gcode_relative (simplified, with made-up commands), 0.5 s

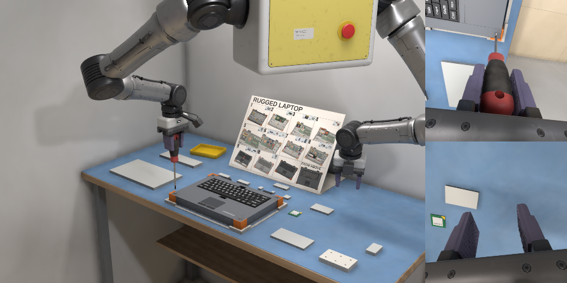R 171 -281 119, 14 -11 -98, -62 -79 0, 52. L 453 218 215, 0 0 -100, -48 88 0, 31. Base. Camera -1154 623 829, 89 -30 -34, -32 -95 -1

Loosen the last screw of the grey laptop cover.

T2 G91 G1 X0.3 Y1.2 Z-5.7 A0.2 B0.3 C-62.6 S0.0
